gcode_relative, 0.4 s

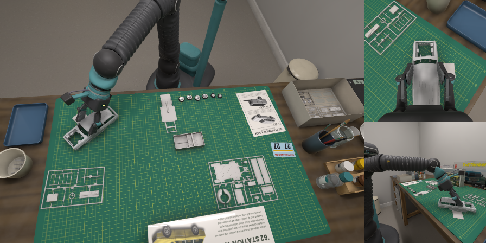R 650 89 52, 60 -6 -80, -9 -100 0, 55. Camera 738 467 674, -43 -19 -88, -58 80 12

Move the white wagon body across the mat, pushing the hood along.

G91 G1 X-27.4 Y58.9 Z0.6 A0.0 B0.0 C0.0 S52.9
